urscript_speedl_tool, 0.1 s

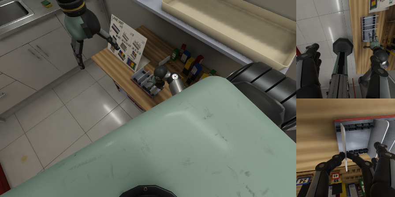R 70 727 427, 0 98 22, -71 -15 68, 0, tips 0 -9 144, 23 78 145, 0 7 146, -23 78 145. L -190 317 328, 0 100 0, 86 0 52, 126, tips 0 76 145, 23 -74 147, 0 -74 147, -23 -74 147. Base. Head -31 66. Camera 820, 0 91 41, 100 0 0

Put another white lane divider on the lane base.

speedl(in_tool([0.004, -0.002, 0.019, -0.07, -0.04, -0.08]), a=5) # right
rq_move(255) # right
set_thumb([0.000, 0.000, 0.000]) # right
set_index([0.000, 0.000, 0.000]) # right
set_middle([0.000, 0.000, 0.000]) # right
set_ring([0.000, 0.000, 0.000]) # right
speedl(in_tool([0.000, 0.000, 0.000, 0.00, 0.00, 0.00]), a=5) # left
rq_move(0) # left
set_thumb([0.000, 0.000, 0.000]) # left
set_index([0.000, 0.000, 0.000]) # left
set_middle([0.000, 0.000, 0.000]) # left
set_ring([0.000, 0.000, 0.000]) # left
set_base([0.000, 0.000, 0.00])
set_head([0.00, 0.00])
